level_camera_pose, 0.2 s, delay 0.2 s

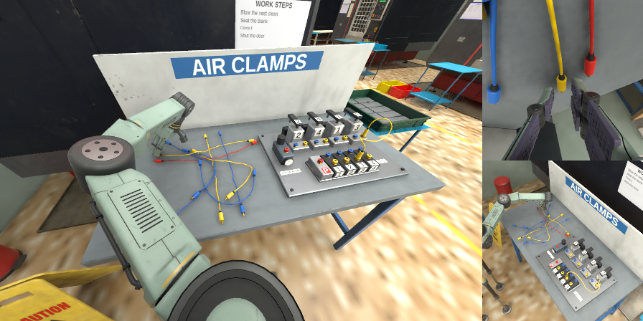R -371 458 549, -62 78 -12, -14 -26 -95, 24. Base. Head -4 44. Camera 493, 0 69 72, 100 0 0
R407615387438578488486474405024 B500500500 E500500

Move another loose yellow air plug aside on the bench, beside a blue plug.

R407617387438578488486474404000
